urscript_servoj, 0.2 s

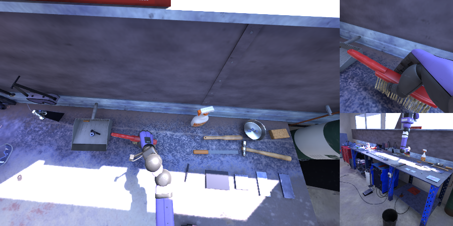R joints -9 -18 118 -30 -47 46, 353 201 992, 5 51 -86, 99 7 10, 29, tips 16 20 122, 15 65 122, 4 63 122, -12 61 119, -28 93 103. Torso joints 455. Base. Head 5 69. Camera 256 4 1712, 36 3 -93, 8 -100 0
servoj([-0.1533, -0.3148, 2.0510, -0.5317, -0.8176, 0.8088])
rq_move(174)
set_thumb([0.016, 0.020, 0.122])
set_index([0.015, 0.065, 0.122])
set_middle([0.004, 0.063, 0.122])
set_ring([-0.012, 0.061, 0.119])
set_little([-0.028, 0.093, 0.103])
set_torso([0.455])
set_base([0.000, 0.000, 0.0000])
set_head([0.0804, 1.2000])

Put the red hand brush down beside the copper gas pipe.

servoj([0.0151, -0.3182, 1.9910, -0.6830, -0.7548, 0.7845])
rq_move(215)
set_thumb([0.020, 0.063, 0.103])
set_index([0.020, 0.041, 0.115])
set_middle([0.004, 0.051, 0.117])
set_ring([-0.012, 0.057, 0.118])
